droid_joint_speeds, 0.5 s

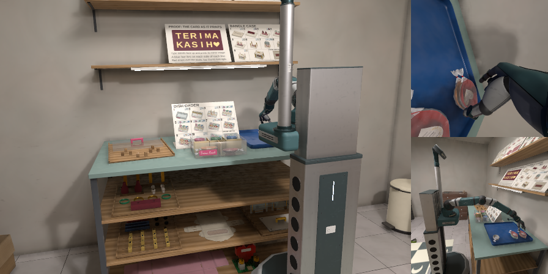R joints 14 72 45 18 -38, 849 -205 73, 12 -41 -90, 97 26 1, 51, tips 15 2 124, 15 92 126, 6 43 74. Torso joints 645. Base. Camera -1102 785 466, 94 -25 -22, -26 -96 -3

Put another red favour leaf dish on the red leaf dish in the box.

[0.02, 0.13, -0.14, 0.01, 0.01, 0.47, 0.000, 0.000, 0.000, 0.000, 0.000, 0.000, 0.000, 0.000, 0.000, 0.000, 0.000, 0.000, 0.000]
